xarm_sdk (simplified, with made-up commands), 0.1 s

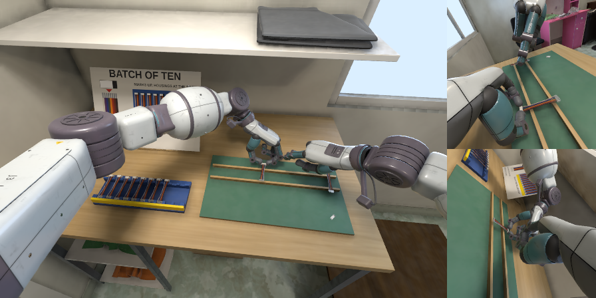R 639 -279 106, 41 -11 -90, 59 79 17, 0, tips 44 96 117, 40 136 150, 8 49 80. L 719 -151 22, -31 -2 -95, 12 99 -6, 3, tips 24 -41 133, 27 -73 136, 8 -56 78. Base. Head 0 46. Camera 203 0 631, 70 0 -72, 0 -100 0
right.set_servo_cartesian([638.9, -278.5, 106.1, 169.1, 23.0, 138.6])
right.set_gripper_position(0)
right.move_thumb(44.5, 95.8, 117.1)
right.move_index(40.2, 136.0, 149.7)
right.move_middle(7.7, 49.4, 80.4)
left.set_servo_cartesian([719.4, -150.6, 21.7, -176.5, -17.8, 172.3])
left.set_gripper_position(22)
left.move_thumb(23.8, -41.3, 133.3)
left.move_index(27.2, -73.2, 135.8)
left.move_middle(8.4, -56.2, 78.4)
base.move(0.0, 0.0, 0.0)
head.move(-0.1, 45.7)

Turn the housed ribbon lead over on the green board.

right.set_servo_cartesian([638.7, -278.5, 106.3, 169.1, 23.0, 138.6])
right.move_thumb(44.5, 96.3, 117.6)
right.move_index(40.2, 135.3, 150.1)
right.move_middle(7.7, 49.4, 80.3)
left.set_servo_cartesian([719.4, -150.6, 43.7, -176.5, -17.8, 172.3])
left.set_gripper_position(0)
left.move_thumb(24.4, -47.2, 130.5)
left.move_index(28.1, -67.5, 133.2)
left.move_middle(8.4, -56.3, 78.3)
base.move(0.1, 0.0, 0.0)
